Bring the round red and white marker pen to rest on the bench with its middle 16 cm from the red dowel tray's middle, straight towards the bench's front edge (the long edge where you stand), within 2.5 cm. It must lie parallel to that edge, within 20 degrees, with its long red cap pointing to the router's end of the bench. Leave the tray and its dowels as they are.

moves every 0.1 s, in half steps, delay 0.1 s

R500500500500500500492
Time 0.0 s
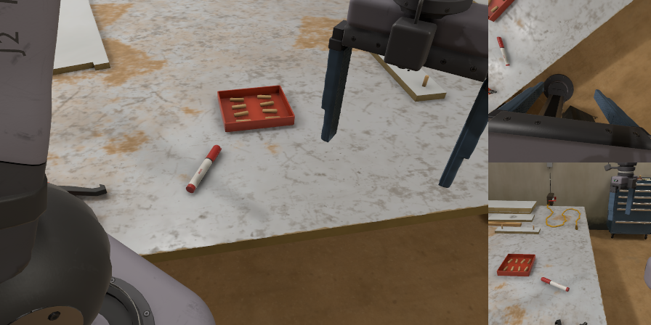C541 R539573337500600500582500443128e482475293

R496502505
R488506511500498500490
R471514528500496500500
R450522550500494500491
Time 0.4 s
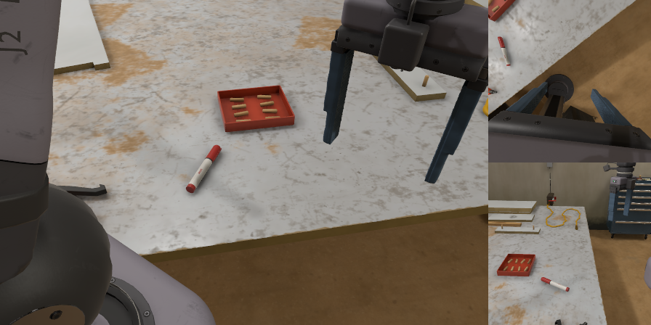C541 R537573338500600500583500444111e482475294

R434530566500492500500
R431536572500492500492
R429540573500492500500
R429540573501492502492
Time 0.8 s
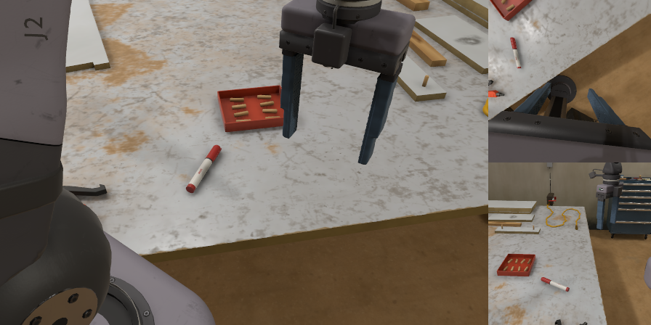C541 R523581352500600499586499449094e480476298

R430540570503492500500
R431542572503492500491
R431546572501492502500
R432548570501492502492
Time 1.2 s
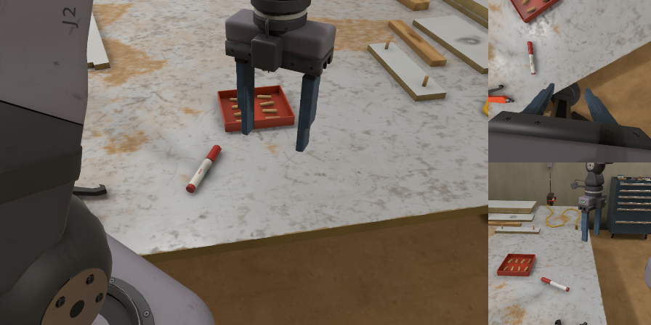C541 R507590367500600499589499454077e479478308

R431552569501490502500
R433554568503490500491
R436558565503492500500
R438560564503492500496
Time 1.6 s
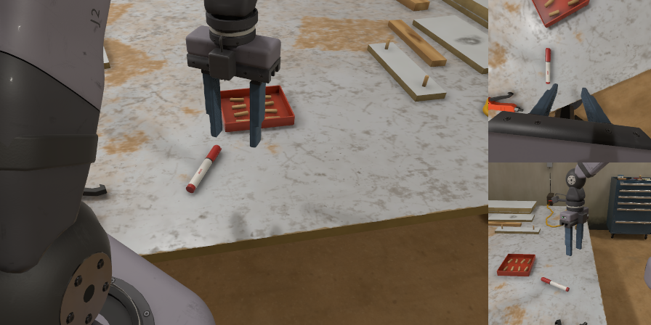C541 R492601382500600500592499460060e477485321

R445558557501492502500
R452556549500494500500
R463548538
R477536526503498500500
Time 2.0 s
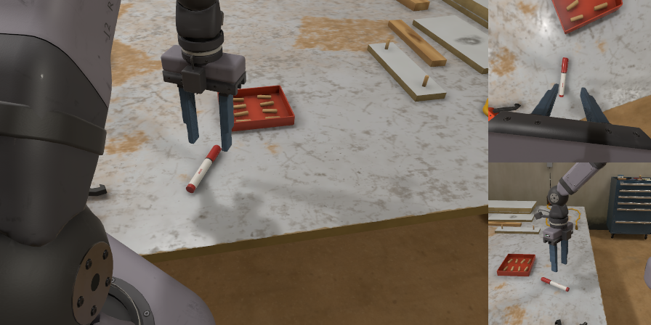C541 R481614393501600499594499465056e473494334

R486522515
R493510507
R497504502
R498502501
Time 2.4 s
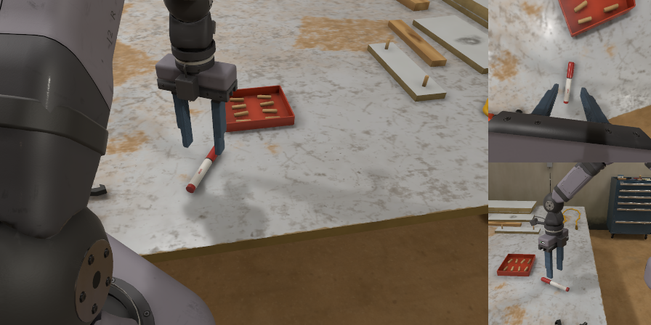C541 R478618396500600500594500465056e472498338

hold
hold
R500502500
R500512500
R500526500
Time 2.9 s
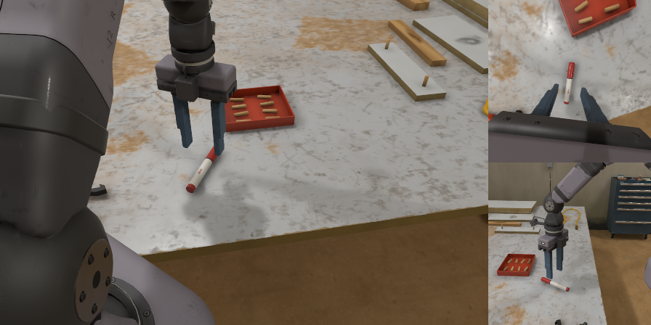C541 R478619396500600500594500465056e472499338

R498540501500498500500
R498550501
R498548501500498500500
R498540501
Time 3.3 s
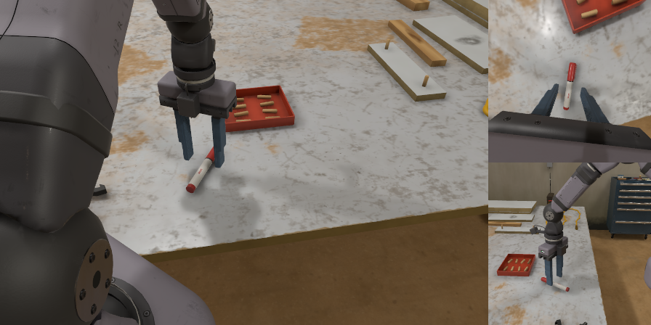C541 R477628396500600500594500466056e472503341

R500524500
R500512500
hold
hold
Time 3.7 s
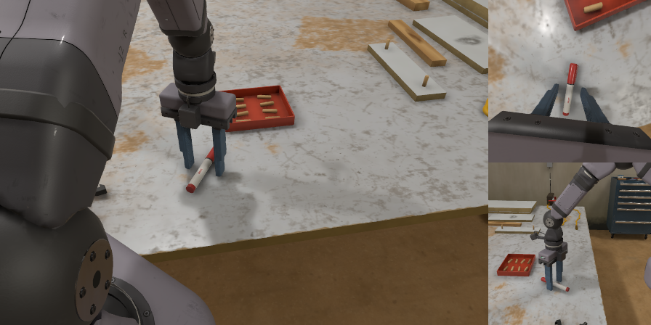C541 R477633397500600500594500467056e472506344

R500500500500500500460
R500500500500500500460
R500500500500500500461
hold
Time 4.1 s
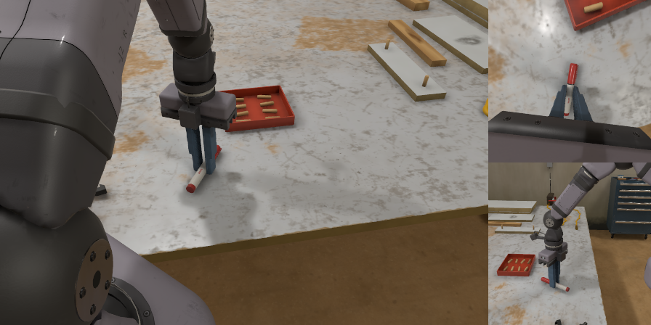C541 R477633397500600500594500467016e472507344

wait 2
R500488500
R502472499500498500500
R506450501500490500500
R512438503498478501500
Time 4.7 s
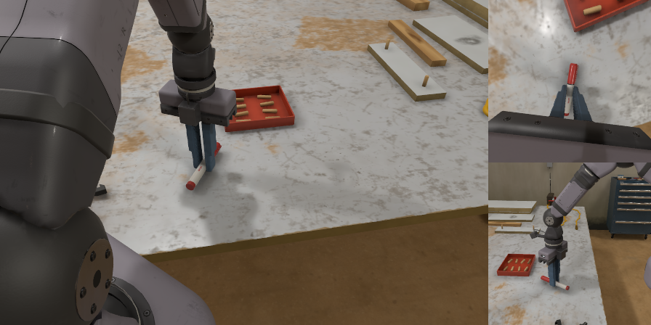C541 R477631397500600500594500467015e472505343

R523444508498460501500
R532462514500444500500
R537480518500434500500
R539494517500428500500
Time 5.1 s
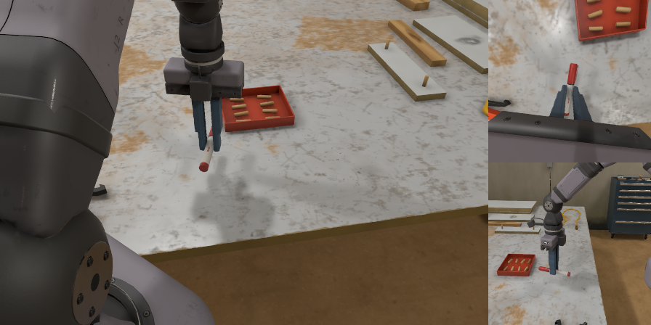C541 R482619399500600500600500495015e474500339

R539500514500428500500
R539500514502428499500
R540500515502428499500
R539500517502430499500
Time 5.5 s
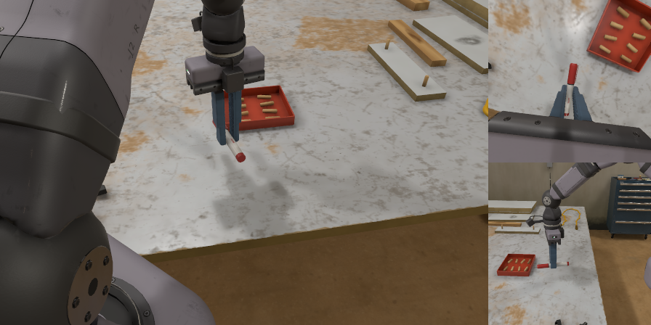C541 R490618402499600500588501547015e478503340

R539502517499430498500
R538500515499428498500
R538500515500426500500
R539500517503428500500
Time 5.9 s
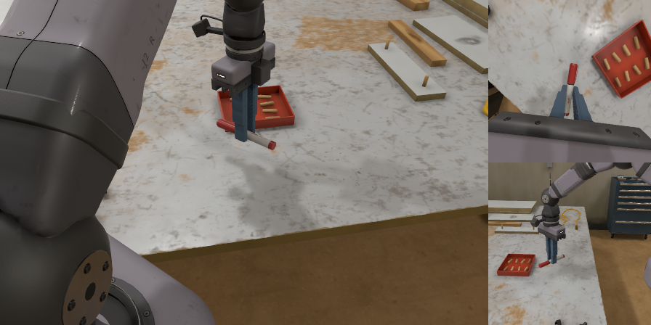C541 R498618405500600500558500582015e482507343

R538508515502430499500
R536516513500434500500
R531532512500446500500
R521544509500460500500
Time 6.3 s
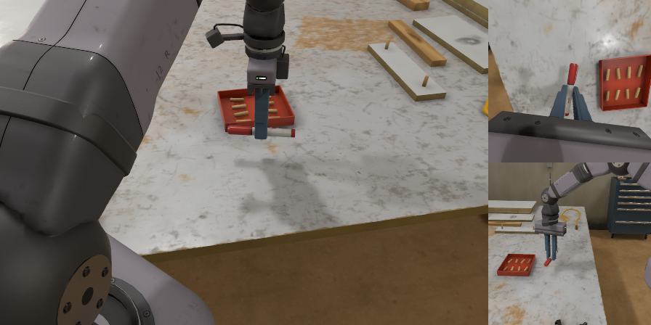C541 R507619409499600500502500600015e486513345

R511548505502476499500
R505544504502490499500
R501534502
R500524500
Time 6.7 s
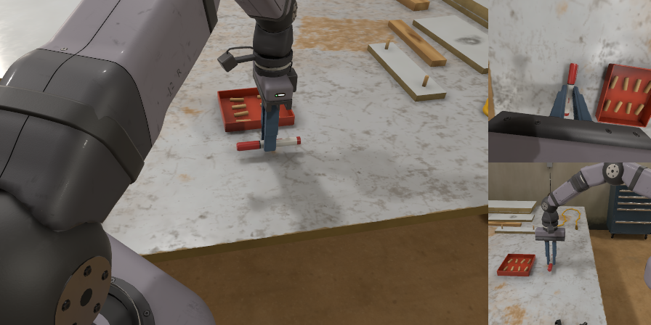C541 R510628410499600500482500598015e489520347

R500514500
hold
R500502500
hold
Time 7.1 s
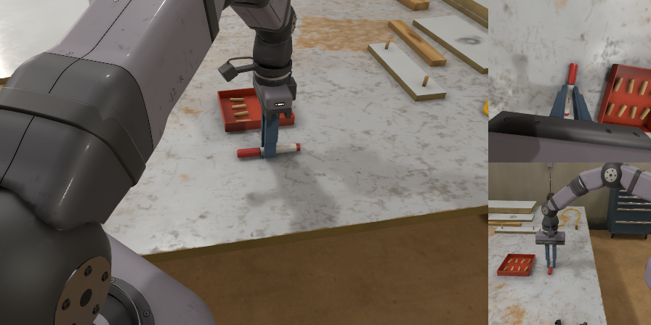C541 R510633410500600500482500598015e489523348

hold
R500500500500498500522
hold
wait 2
R500496500
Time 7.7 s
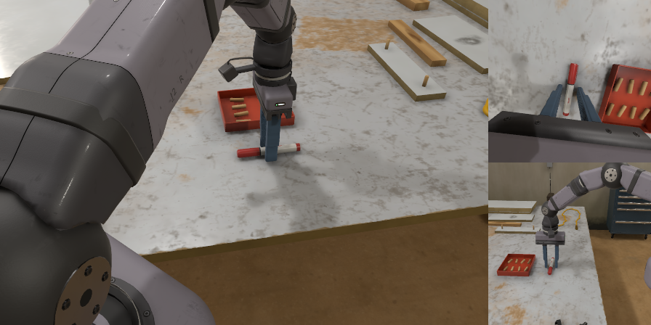C541 R510633410500600500481500598037e489523348

R500486500
R500466500500500500540
R500438500500500500540
R500416500500500500540
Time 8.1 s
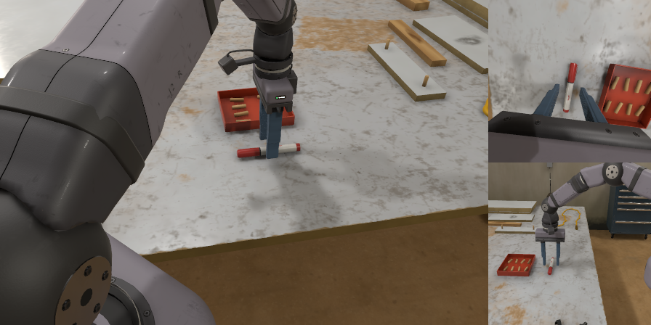C541 R510627410500600500481500598067e489520347

R500406500498500501540
R500408500498502501536
R502418499
R502436499
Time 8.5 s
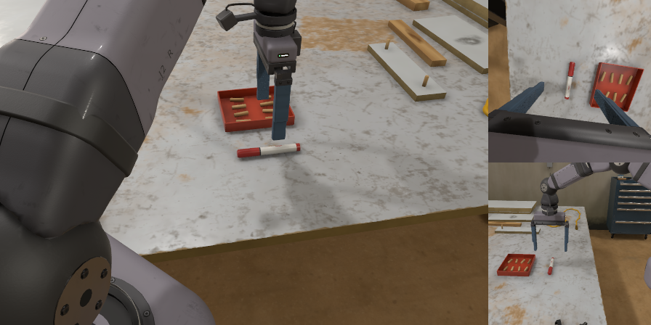C541 R510608410499600500482500598128e487511343

R500460500
R500482500
hold
hold
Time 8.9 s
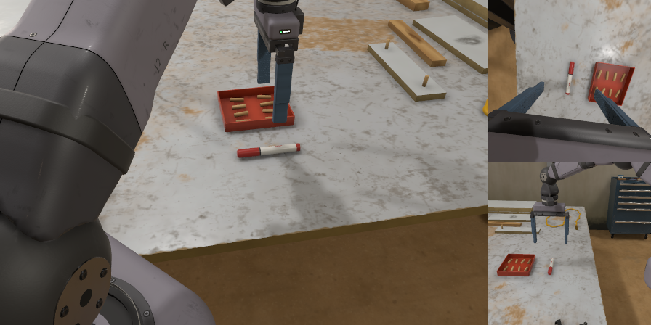C541 R510600410499600500482500598128e487507341

hold
hold
hold
hold
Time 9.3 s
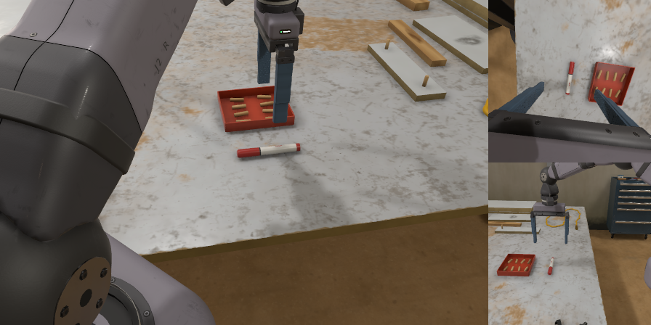C541 R510600410499600500482500598128e487507341

hold
hold
hold
hold
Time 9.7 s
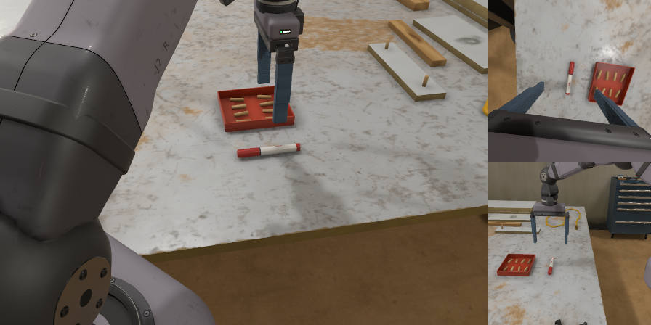C541 R510600410499600500482500598128e487507341

done
